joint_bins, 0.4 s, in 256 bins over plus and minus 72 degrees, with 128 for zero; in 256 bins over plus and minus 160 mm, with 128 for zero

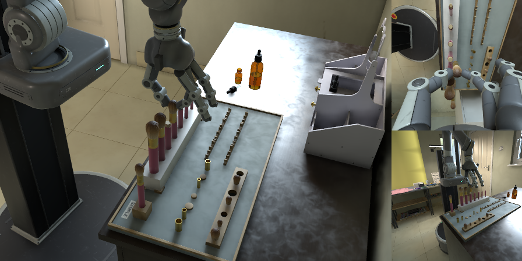R joints -11 0 -3 133 -13 50 -15, 428 50 224, 7 1 -100, 98 17 7, 15, tips 0 -19 174, 30 94 176, 0 19 178, -30 98 175. Torso joints 718. Base. Camera 893 -697 865, -36 68 -64, 87 49 3

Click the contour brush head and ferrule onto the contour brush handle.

127 125 129 133 128 125 131 1 128 128 128 128 128 128 128 128 128 128 128 128 128 128 128 128
